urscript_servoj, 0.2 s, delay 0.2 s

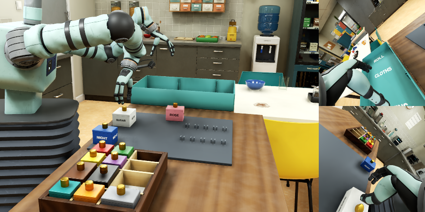R joints 106 40 -96 105 -110 128 -19, 378 -119 117, 1 -1 -100, -56 -83 0, 37, tips 13 14 105, 20 64 105, 5 64 105. L joints 61 44 -12 103 95 -136 85, 565 244 240, 0 0 -100, -100 0 0, 81, tips 13 10 103, 18 -89 104, 3 -90 105. Torso joints 242. Base. Camera 357 -1286 438, 12 95 -28, 99 -12 1
servoj([1.8528, 0.6943, -1.6690, 1.8369, -1.9197, 2.2356, -0.3310]) # right
rq_move(137) # right
set_thumb([0.013, 0.014, 0.105]) # right
set_index([0.020, 0.064, 0.105]) # right
set_middle([0.005, 0.064, 0.105]) # right
servoj([1.0714, 0.7742, -0.2130, 1.7933, 1.6525, -2.3761, 1.4828]) # left
rq_move(0) # left
set_thumb([0.013, 0.010, 0.103]) # left
set_index([0.018, -0.089, 0.104]) # left
set_middle([0.003, -0.090, 0.105]) # left
set_torso([0.242])
set_base([0.000, 0.000, 0.0000])

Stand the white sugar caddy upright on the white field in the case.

servoj([1.8441, 0.5842, -1.6462, 1.7414, -1.8987, 2.2331, -0.3030]) # right
set_thumb([0.012, 0.013, 0.104]) # right
servoj([1.0709, 0.7742, -0.2121, 1.7935, 1.6527, -2.3755, 1.4821]) # left
set_base([0.000, 0.000, 0.0003])
